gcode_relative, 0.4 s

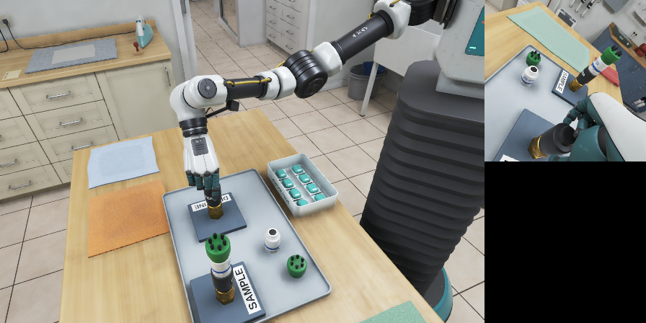R 548 -487 123, 0 0 -100, 70 72 0, 30, tips 15 15 124, 15 77 125, 6 43 74, -10 40 66, -22 40 59. Base. Camera 970 -123 656, -65 -42 -64, -51 86 -5

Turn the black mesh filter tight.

G91 G1 X0.1 Y0.2 Z0.2 A0.1 B0.0 C-0.4 S21.7
M100 (thumb) 0.0 4.7 0.0
M100 (index) 0.0 -6.4 0.0
